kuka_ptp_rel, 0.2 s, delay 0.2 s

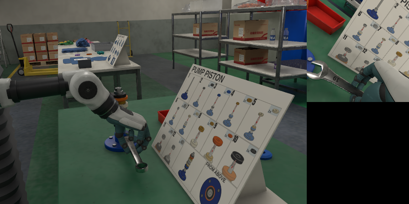R joints 6 35 84 34 -53 6, 481 -464 864, 3 5 -100, 99 -14 3, 14, tips 15 31 124, 24 60 126, 6 61 125, -10 42 56, -22 41 51. Torso joints 444. Base. Camera 265 -1150 1209, 36 89 -29, 92 -39 -4

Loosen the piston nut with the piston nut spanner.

PTP_REL {A1 -4.09, A2 2.52, A3 10.11, A4 -6.88, A5 -6.35, A6 15.78}
GRIP(0.1)
SET_index({index_x -0.2, index_y -1.1, index_z 0.0})
SET_middle({middle_x -0.7, middle_y -1.0, middle_z 0.0})
